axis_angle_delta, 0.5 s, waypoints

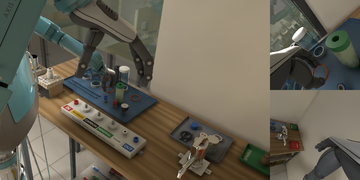R 418 -302 544, 0 0 -100, 100 -1 0, 96, tips 15 -12 123, 21 106 124, 4 106 125. L 392 434 52, 0 0 -100, -57 -82 0, 40, tips 15 -20 124, 24 -72 125, 6 -76 126. Base. Camera 425 -706 771, 8 84 -53, 99 -3 10

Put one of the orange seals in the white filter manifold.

right position: -0.1 -0.1 0.1
left position: -3.1 -6.0 4.5; rotation: 0.00 0.00 -1.00 48.5; gripper: 2.5; thumb: 0.1 -1.7 -0.3; index: -0.1 0.7 -0.1; middle: 0.0 0.9 -0.2
base: 0.0 0.0 0.0
